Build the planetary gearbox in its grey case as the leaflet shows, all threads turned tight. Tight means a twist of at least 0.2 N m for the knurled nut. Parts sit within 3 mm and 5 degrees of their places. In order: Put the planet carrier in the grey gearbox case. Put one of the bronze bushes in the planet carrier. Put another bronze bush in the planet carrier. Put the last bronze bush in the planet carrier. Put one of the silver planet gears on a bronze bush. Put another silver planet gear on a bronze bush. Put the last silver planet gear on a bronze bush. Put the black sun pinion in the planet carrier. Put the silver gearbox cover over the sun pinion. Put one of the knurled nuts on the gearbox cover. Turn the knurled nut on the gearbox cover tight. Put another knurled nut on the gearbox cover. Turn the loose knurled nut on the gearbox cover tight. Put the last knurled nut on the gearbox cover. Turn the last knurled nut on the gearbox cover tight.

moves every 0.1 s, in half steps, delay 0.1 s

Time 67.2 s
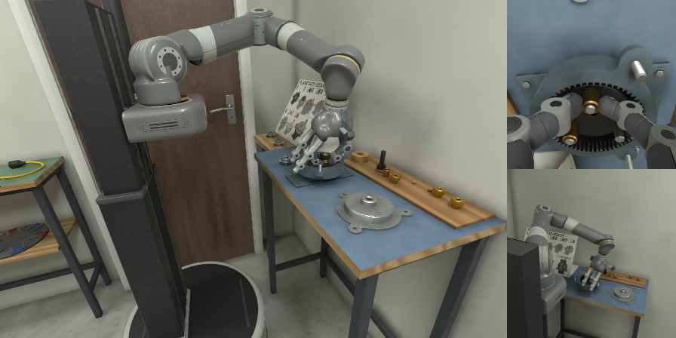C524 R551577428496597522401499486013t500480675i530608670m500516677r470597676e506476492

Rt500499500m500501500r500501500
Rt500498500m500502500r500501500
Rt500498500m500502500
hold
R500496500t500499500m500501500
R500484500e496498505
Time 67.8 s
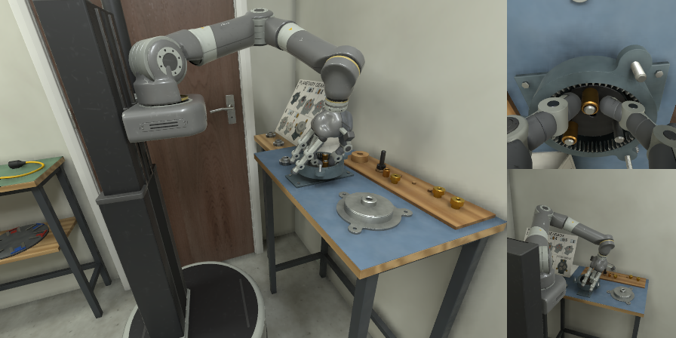C524 R551577428496597522401499486019t500477675i530608670m500519677r470597676e506476492

R502470499
R511458499i500508494m500502500r500513492
R524454498500498500500t500496501m500506501r500520487
R553470496500494500500i500509493m500506501r500520487
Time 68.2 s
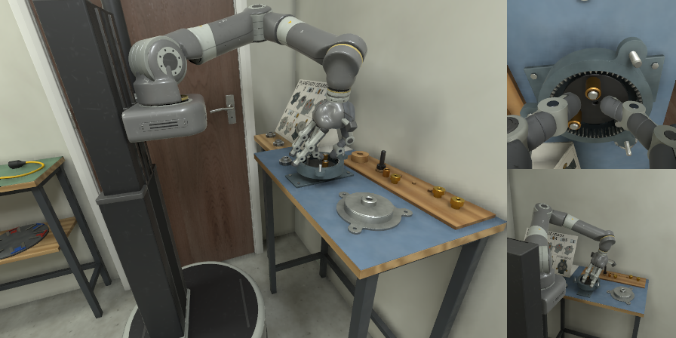C524 R554568427496597522401499485022t500476675i530613666m500521677r470608669e505471491

R579490495500490500500i500510492r500514490
R593500495500490500500t500498500i500508493r500508493e539516458
R595500494500490500500i500506495r500505496e540520456
R595500494501490497500m500501500e540518448
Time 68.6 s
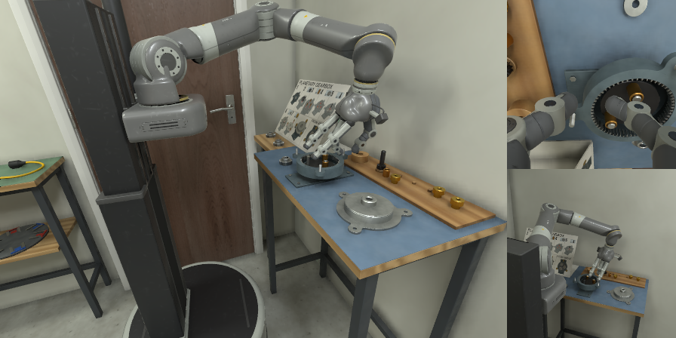C524 R573567426493598521403498477029t500473676i530622660m500525678r470623659e513474482

R596502496501490497500t500499500i500504496r500502498e540518444
R593508495501490497500i500502498e539524442
R585518497501490497500e537532443
R564534497501494497500i500503497
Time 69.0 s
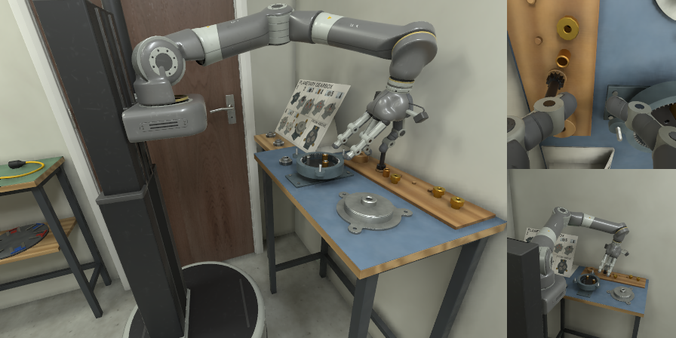C524 R593569425492597521405498469030t500472676i530623659m500526678r470624657e522479469

R540548499501498497500
R518548499
R504540500
R500522500
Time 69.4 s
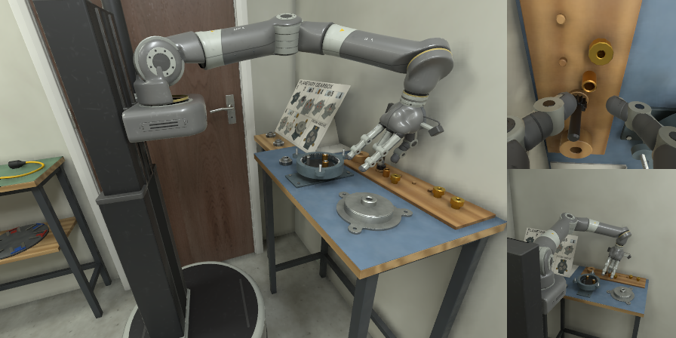C524 R599578424492597521405499468031t500472676i530623659m500526678r470624657e525486464

R500506500
hold
hold
R500510500
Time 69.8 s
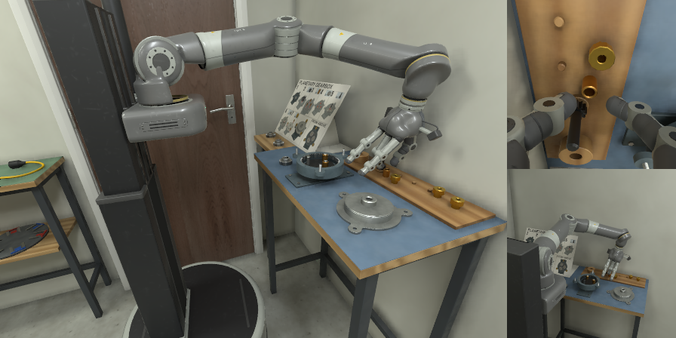C524 R599579424493597521405500469031t500472676i530623659m500526678r470624657e525487464

R499522498
R501524497
R502518499
R500514500
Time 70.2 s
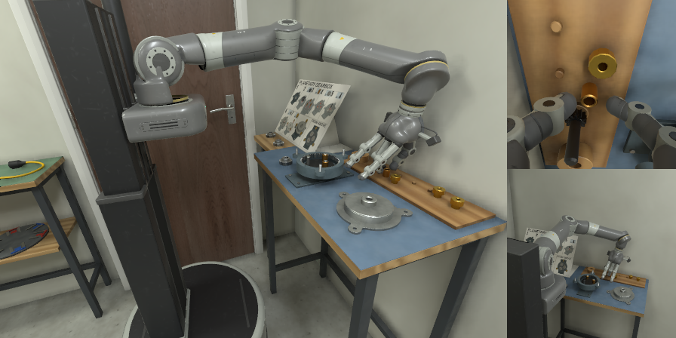C524 R599584424492597521405499469031t500472676i530623659m500526678r470624657e526489463

R500510500t500505500i500502498m500496500
Rt500508500m500493500
R500500500502500499500t500504499i500501499m500495499r500499501
Rt500503500i500503497m500498500r500501500
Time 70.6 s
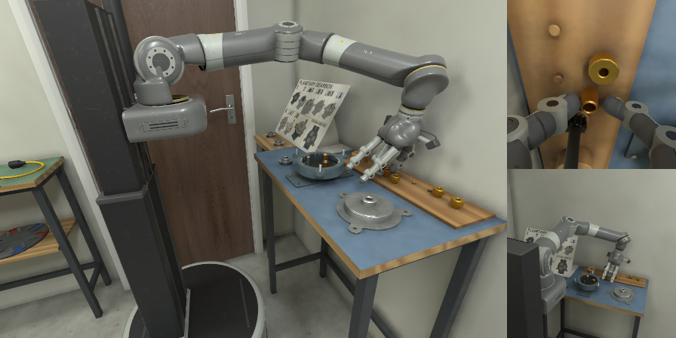C524 R599585424493597522405500468020t500477676i530621660m500521678r470624657e526490463

Rt500505500m500496500
R500500500
Rt500504500m500495500
Rt500502499i500503497m500496499r500499501
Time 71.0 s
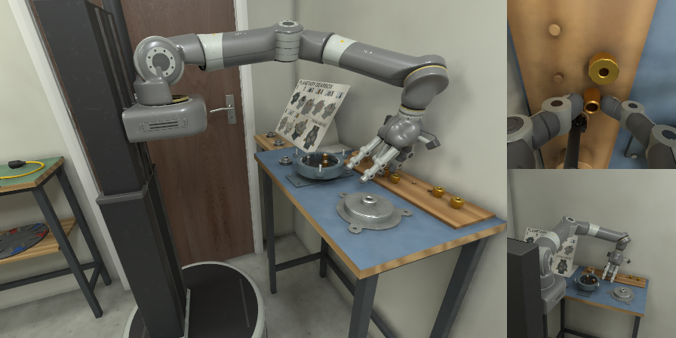C524 R599585424493597522405500469016t500480676i530621660m500519678r470625656e526490463

Rt500505498i500500499m500491497r500495504
Rt500508496i500496503m500487494r500493506
R500498500i500494505r500493506
R500482500t500509497i500495504m500486495r500492506
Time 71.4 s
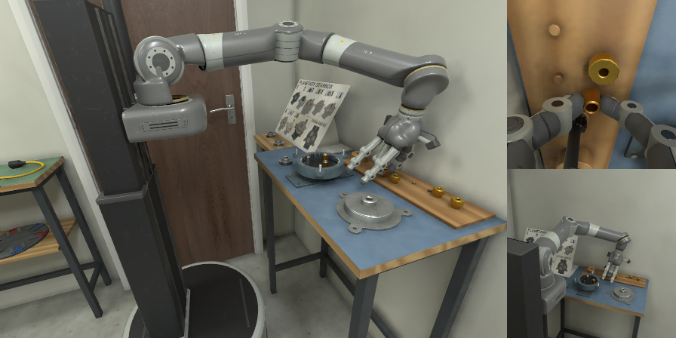C524 R599585424493597522405500469014t500481675i530614666m500518678r470619662e526490463

R498464501i500496503m500487495r500492506
R494446501i500496502r500492506
R485436501i500497502r500492505
R470434507500506500500i500498501r500492505e476458536
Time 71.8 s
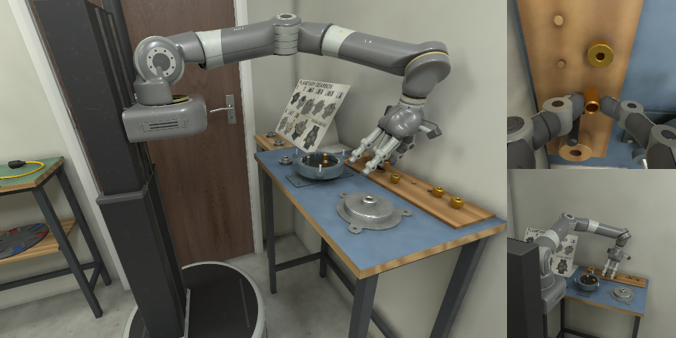C524 R597574424493597522405500469013t500481676i530609670m500518678r470609669e524482465

R456444511500516500500i500495503r500493504e470460546
R456464511498530501500i500496503r500493504
R465482508499544503500i500496502r500494503
R467492507501552502500
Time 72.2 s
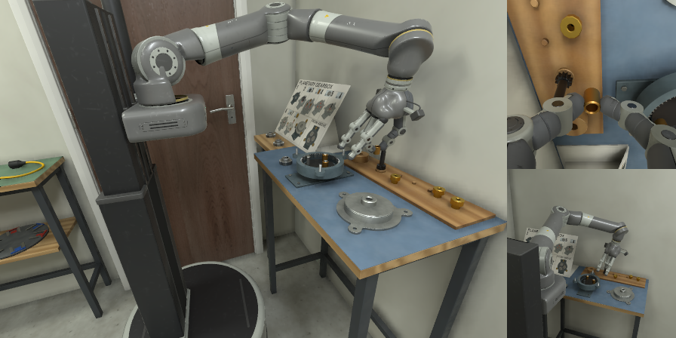C524 R589565427499598522400501491013t500481676i530605672m500518678r470601674e518474475

R459494509501554502500i500500499r500496502
R449496512500552500500i500497501r500496502
R443498513498552501500i500495502e459482550
R441500514499552503500i500494503e455486552
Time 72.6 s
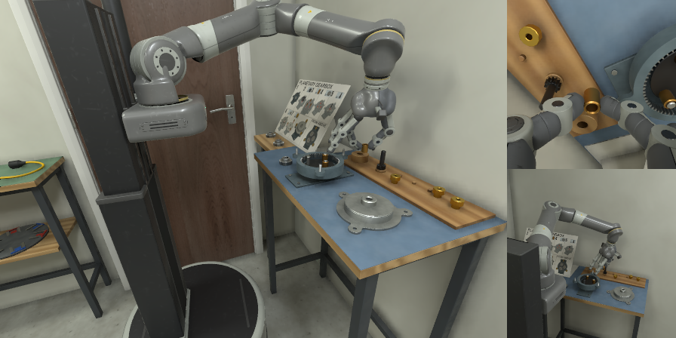C524 R578565429508597521405501533013t500481676i530601674m500518678r470596676e510469485

R441500514501550502500i500494503e453484548
R440500515500550500500
R440498515498552501500
R441500514499552503500
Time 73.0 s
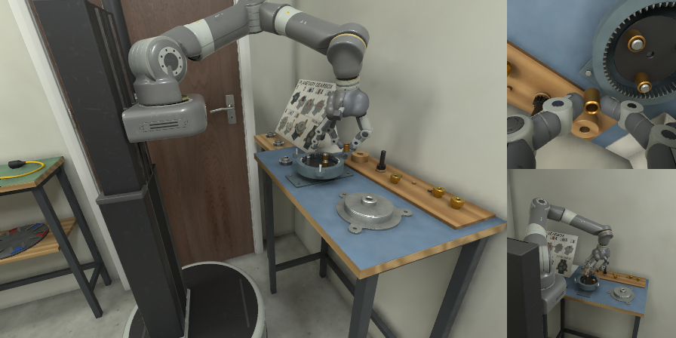C524 R565564432516597516426501568013t500481676i530595676m500518678r470596676e498465496

R442500515501552502500
R442500515500552500500e439490542
R441500514498552501500e435496544
R442500515499550503500e436492537
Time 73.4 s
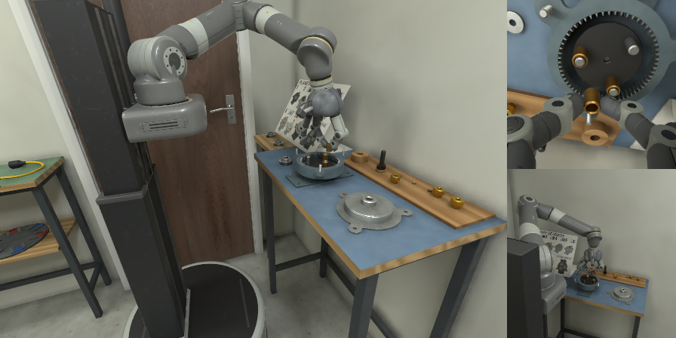C524 R552565436521597509460501592013t500481676i530595676m500518678r470596676e485462505

R444500515501550502500e438490532
R454500511500546500500e442492527
R464502508500538500500e454496520
R476512506501524502500
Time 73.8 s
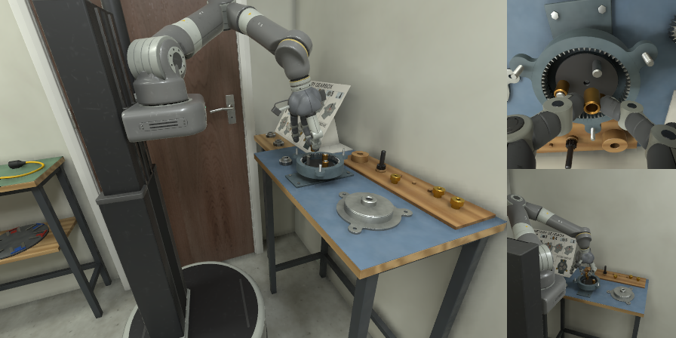C524 R541565438523597501494500600013t500481676i530595676m500518678r470596676e472460511

R484522504
R491516500498502501500
R497504499
hold
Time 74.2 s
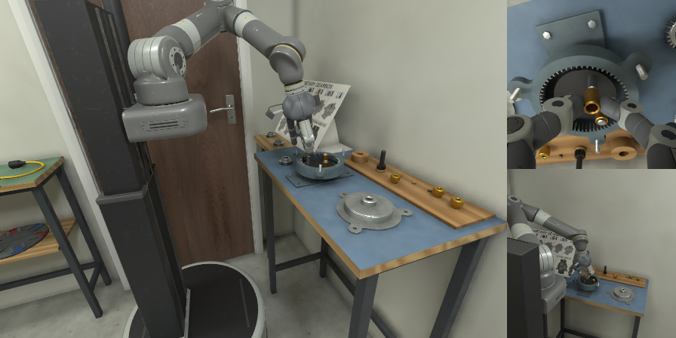C524 R539568439523597500499501600013t500481676i530595676m500518678r470596676e471461513

hold
hold
hold
R502502499503500501500
R504504498507500501500
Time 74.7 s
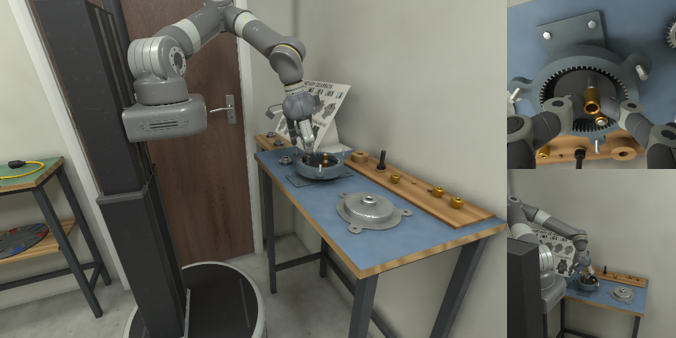C524 R539568439522597500498500600013t500481676i530595676m500518678r470596676e472461512

R504508498506500499500
R502510499
R498510501
R498510501
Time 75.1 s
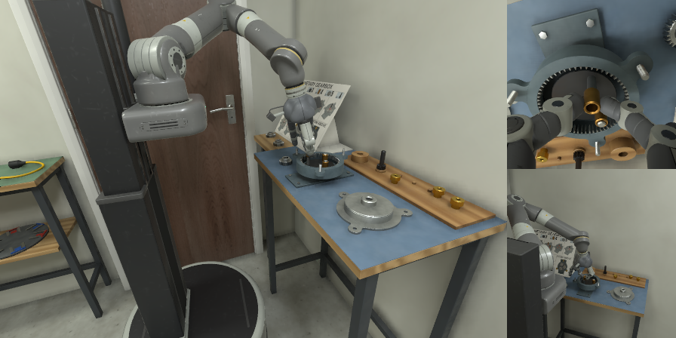C524 R540570439523597503499497600013t500481676i530595676m500518678r470596676e474461511

R499510498
R502510499
R501508502
R500508500
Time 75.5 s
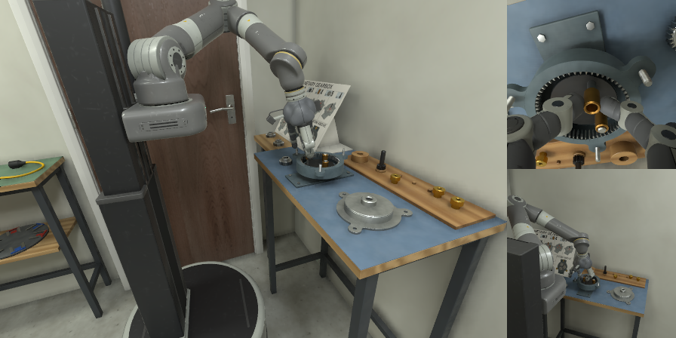C524 R540572439523597503498497600013t500481676i530595676m500518678r470596676e475462511

R500510500
R500512500
R500510500
R500508500
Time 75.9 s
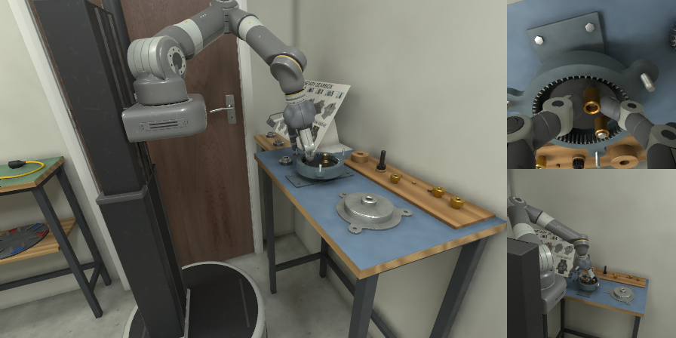C524 R540574439523597503498497600013t500481676i530595676m500518678r470596676e476463511

R500510500e504512503
R500510500e506512499
R500508500e504508500
hold
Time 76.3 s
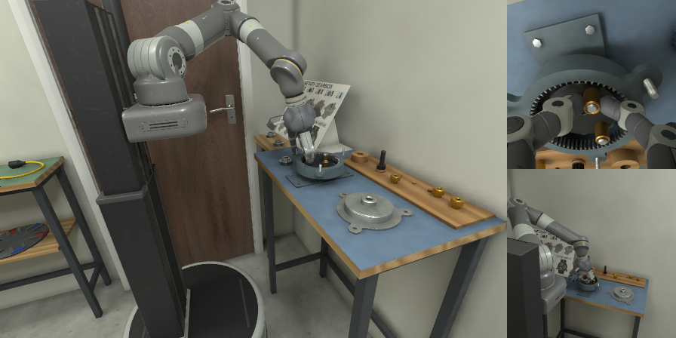C524 R540577439523597503498497600013t500481676i530595676m500518678r470596676e477465511

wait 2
Rt500504499m500493498
Rt500499500m500499500
Rt500498500m500501500
Rt500497500m500503500
Rt500497500m500503500
hold
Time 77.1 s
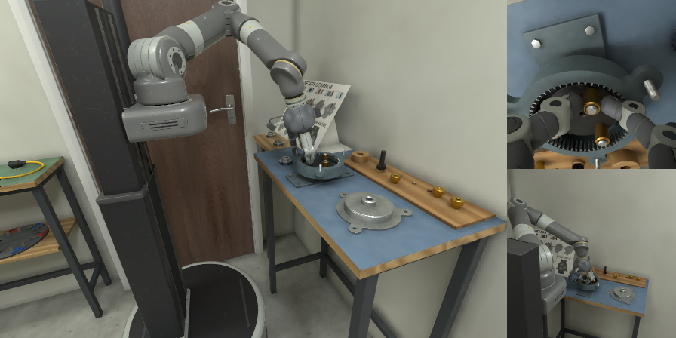C524 R540577439523597503498497600020t500477676i530595676m500521678r470596676e477465511

Rt500498500i500510495r500510495
Rt500498500i500517491m500501500r500517490
R500494500i500519489r500521487
R500480500i500515490r500515489
R500466500i500510492r500512491
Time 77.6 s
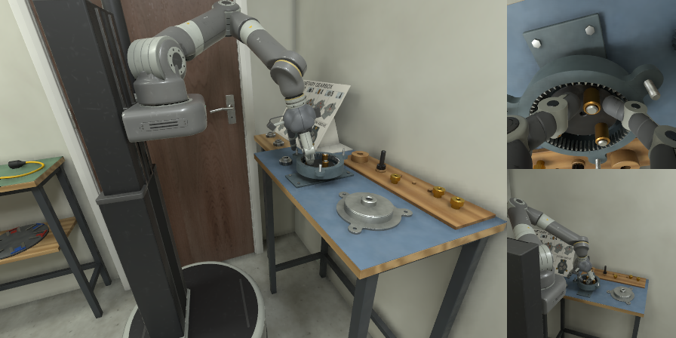C524 R540576439523597503498497600023t500476676i530613667m500522678r470615665e476463511

R499456498i500507494r500505496
R499450498i500505496e481474494
R500450500i500508493r500505496e481478494
R500464500i500505496e484486500
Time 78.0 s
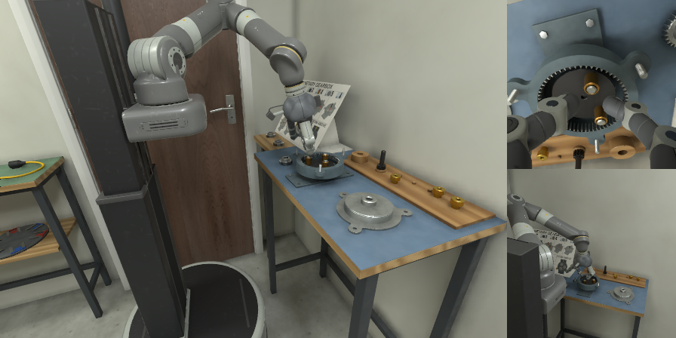C524 R540565438523597503498497600024t500475676i530620661m500522678r470622659e472457510

R501484502i500503497
Rr500502498
Ri500502498
Ri500503497
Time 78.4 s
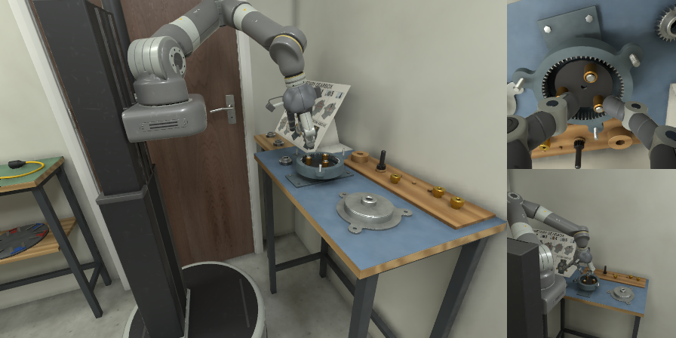C524 R540562439523597503498497600024t500475676i530622659m500522678r470623659e470457511

Rt500496501m500504501
Rt500480506m500520505
Rt500456506i500504496m500544505
Rt500442500m500557500
Rt500450494m500547494
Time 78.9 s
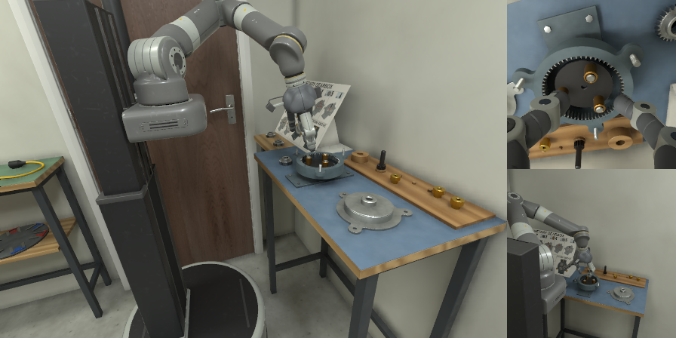C524 R540562439523597503498497600082t500448683i530622659m500554684r470623659e471457511

Rt500468493
Rt500486495
Rm500504499
hold
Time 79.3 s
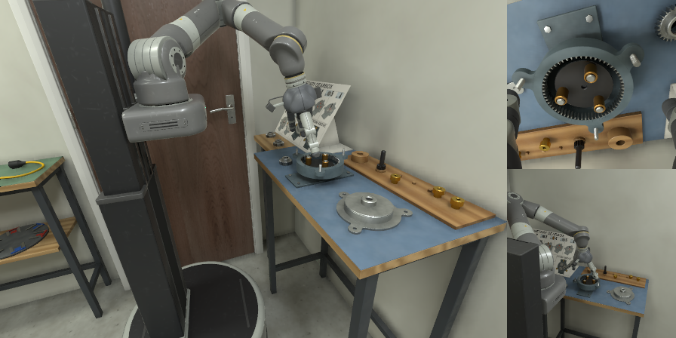C524 R540562439523597503498497600152t500409677i530622659m500590678r470623659e471457511

R499494503501500502500t500507499i500503497m500491500r500502498
R495486507t500511500m500488500
R491484516499502503500t500511500m500489500
R487492526501506506500t500509499i500503497m500489499
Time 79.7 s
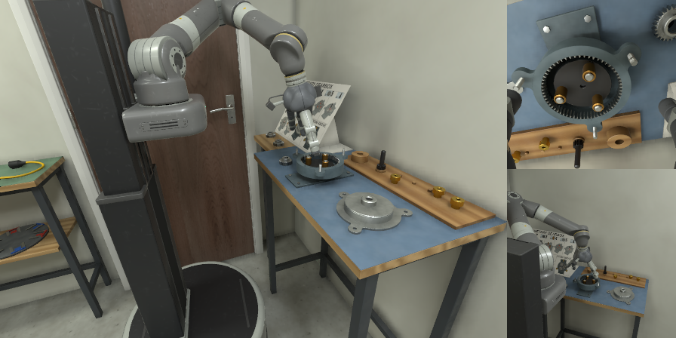C524 R539560440522598503499497600140t500417677i530622660m500580678r470622659e468455511

R485498531502506508500t500508500m500489500
R485500531501506506500t500506500m500489500
R484500529501506506500t500506500m500488500
R482500530500506509500t500507499m500488500
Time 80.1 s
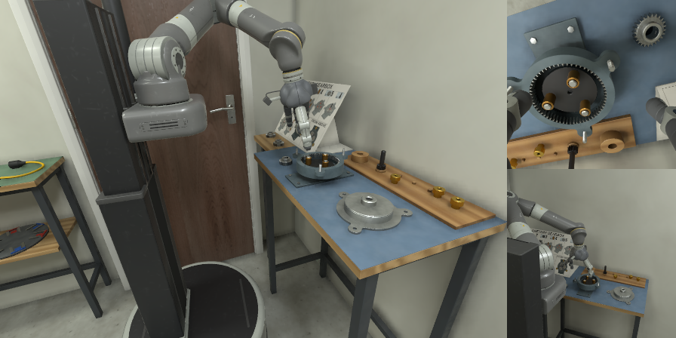C524 R536560447517598503504496600118t500426677i530621661m500567678r470622660e462453512

R485500531500508509500t500508499m500488500e474500507
R486500533501506506500t500508500m500488500e474502507
R483500532501506506500t500508500m500488498
R483502532502506508500t500509500m500488493
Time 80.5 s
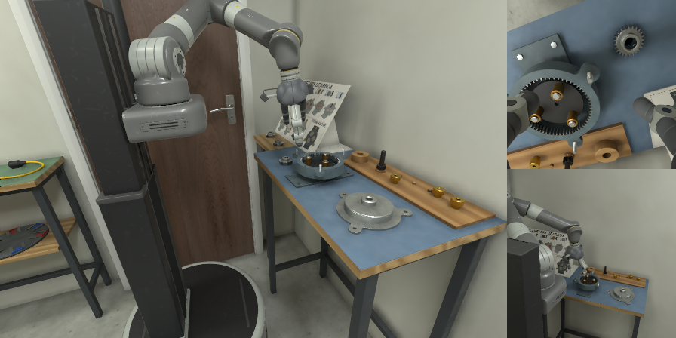C524 R532560454512599503509496599094t500434676i530621661m500552678r470622660e456453514

R485506531503508510500t500510500m500488487
R486510528501508511500t500510500m500488485
R487512526500508509500t500510500m500489489
R488514525500508509500t500509498m500492495
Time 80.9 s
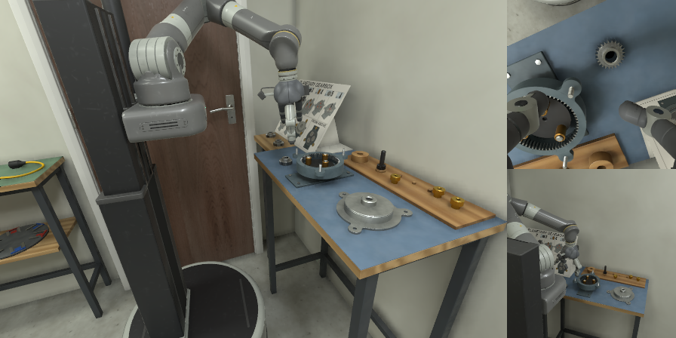C524 R528561461505600503516496599066t500445676i530621661m500534663r470622660e453452514

R489520522502506508500t500511490m500498498
R490526519t500512486m500497500e501512506
R491528516501502502500t500512485m500498500e497518511
R490530515t500511490
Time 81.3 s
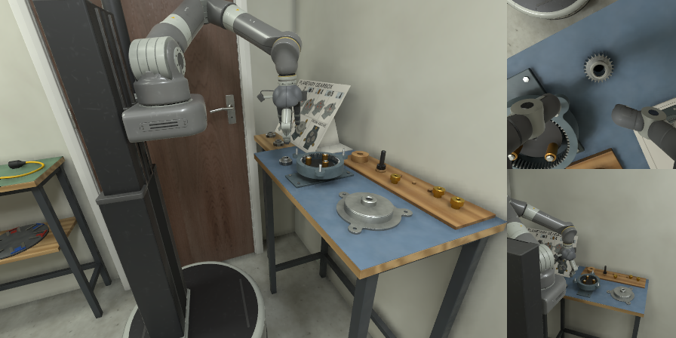C524 R526566465501600504520496598046t500460665i530621661m500529660r470622660e453455515

R493532513t500508495
R496534509t500496505i500503497m500497499r500502498
R497534506t500494504i500504496m500500499r500503497
R497534504t500500499m500501500r500503497
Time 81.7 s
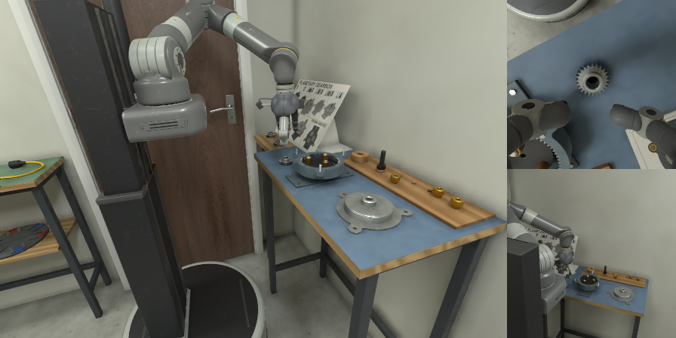C524 R525574468500600504520496598038t500465661i530620661m500527660r470622660e454458517

R499534503
R500536500e512528509
R500534500t500502499
R500534500t500503499m500498499
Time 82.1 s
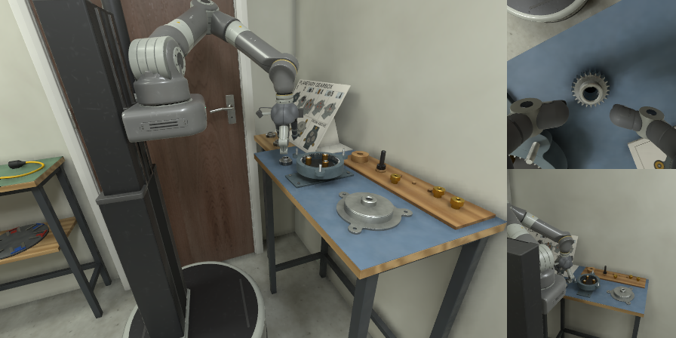C524 R524582468500600504520497598038t500467658i530620661m500528660r470621660e457464518

R499526498t500505499i500502498m500495499r500501499
Rt500502500i500504496m500499500r500503497
Rt500501500i500503497m500502501r500505496
Ri500503497
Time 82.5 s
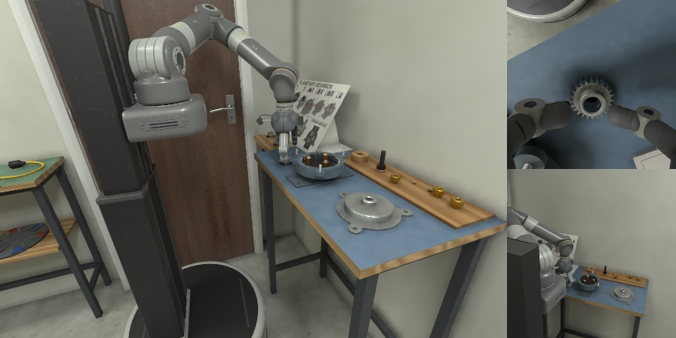C524 R524586468500600504520496598032t500470658i530619662m500525659r470620661e458465519

Ri500506495r500504496
R501504502r500501499
R501512502i500505496
R499516503i500503497
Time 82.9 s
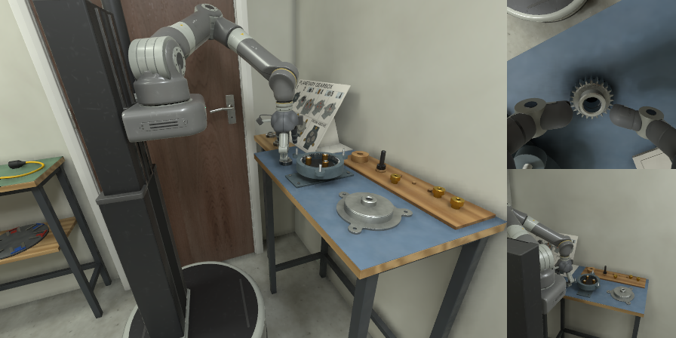C524 R524587469500600504520496598034t500470658i530623659m500528660r470625657e459466519

R500514504
R501510502
R500508500
R500506500
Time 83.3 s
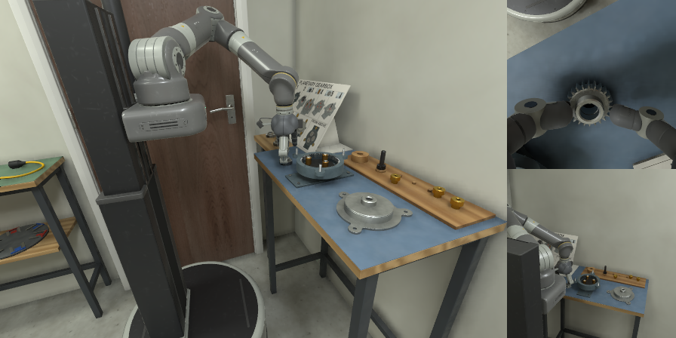C524 R524590469500600504520496598034t500470658i530624657m500528660r470625657e459467519

hold
hold
Rt500504500m500496500
Rt500505500m500495500
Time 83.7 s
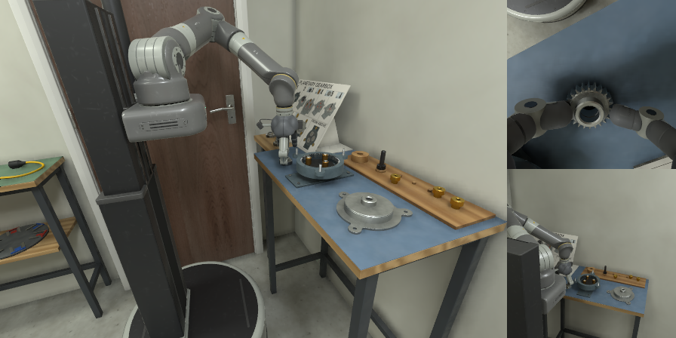C524 R524590469500600504520496598033t500471658i530625657m500527660r470625657e460468519

Rm500495500
Rt500499500m500495500
Rm500495500
Rt500504498i500497503m500491496r500497502
Rt500512494i500493506m500482489r500494505
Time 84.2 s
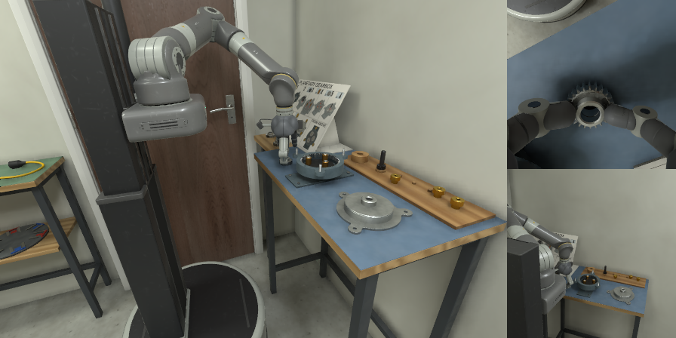C524 R524590469500600504520496598026t500472658i530625657m500521660r470624657e460468519

Rt500518491i500493506m500476484r500493506
Rt500516492i500492506m500477486r500492506
Rt500518492i500492506m500475486r500492506
Ri500492506r500492506
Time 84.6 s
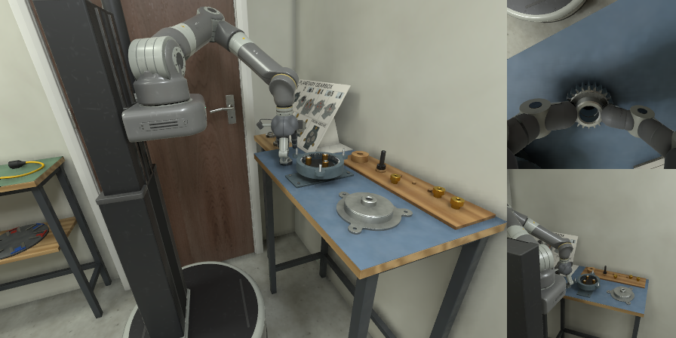C524 R524590469500600504520496598022t500474657i530616664m500519659r470616664e460468519

R500500500t500518491i500492505r500492505
R500500500i500492505m500474485r500492505
Ri500492505r500492505
R500498500i500492505r500492505
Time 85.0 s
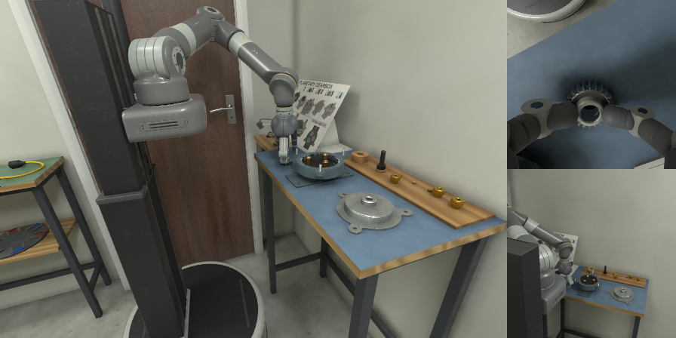C524 R524590469500600504520496598021t500475658i530606671m500520660r470606671e460467519

hold
hold
R500498500
R500494500
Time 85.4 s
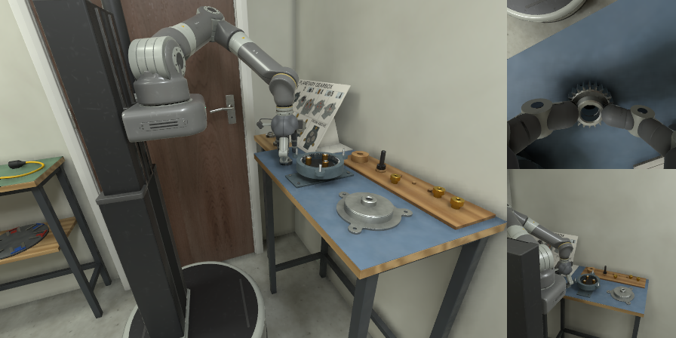C524 R524590469500600504520496598021t500475658i530599675m500520660r470599675e459467519

R500482500
R500464500e481484499
R502446499
R502432495
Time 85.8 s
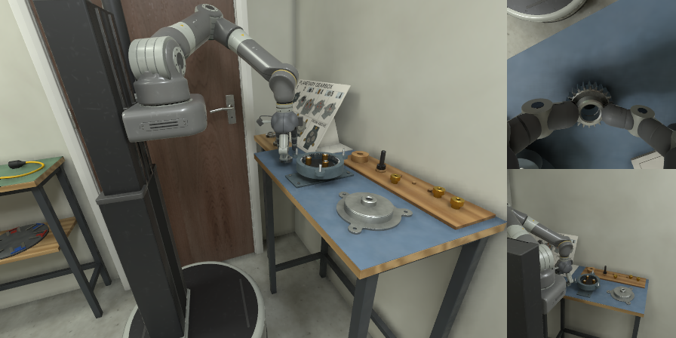C524 R524584469501600504520496598021t500476658i530599675m500520660r470599675e456463518

R508418482
R517412468500498500500e495458482
R529426448
R539450429498496501500
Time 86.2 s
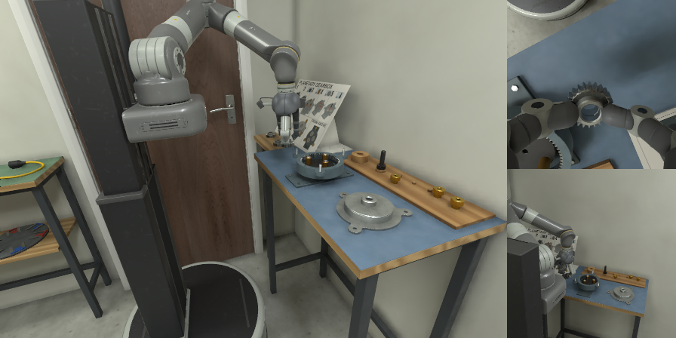C524 R527566464501600504519496598021t500476658i530599675m500520660r470599675e456454514

R548474417
R549494414500496500500e590510473
R540512423e585522476
R531526440499498498500
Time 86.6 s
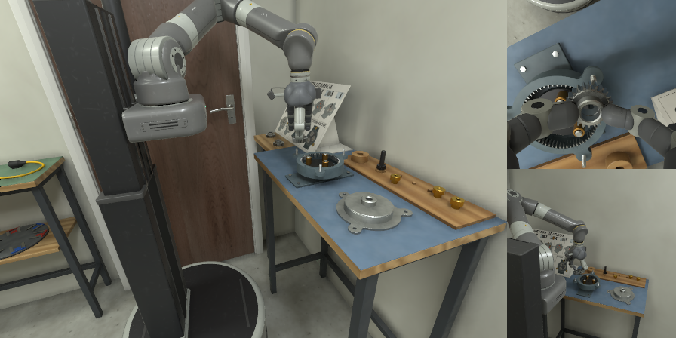C524 R537562446500600504516496599021t500476658i530599675m500520660r470599675e475455507

R518534465
R507536487
R502522499
hold
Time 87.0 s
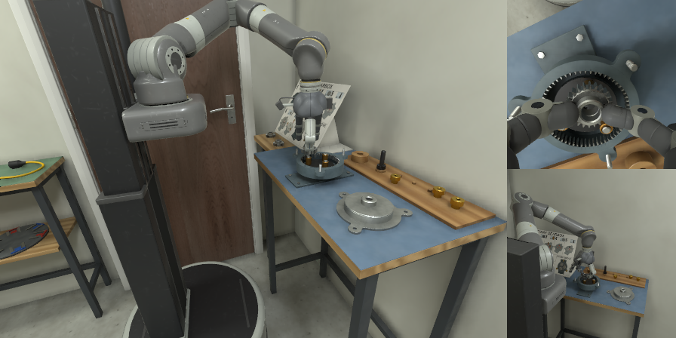C524 R540570439501600504516496599021t500476658i530599675m500520660r470599675e482459506

R498498501500500500500
hold
R500500500
R500500500503496501500
